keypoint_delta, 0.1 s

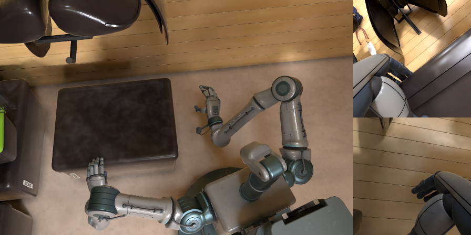R 64 1207 681, -50 50 71, 26 -69 67, 84, tips 15 -2 122, 21 97 121, 4 97 123, -13 98 120, -28 97 101. L -370 1284 380, -9 45 89, 5 89 -45, 74, tips 15 -4 122, 21 -94 122, 4 -94 122, -13 -93 119, -27 -91 103. Camera 1530, -3 90 43, 100 3 0

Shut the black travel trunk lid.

R499500500499507494503495506t500492500i500507498m500508500r500508500l500505497 L500490497502518488499486508t500514500i500491497m500490501r500486500l499490495
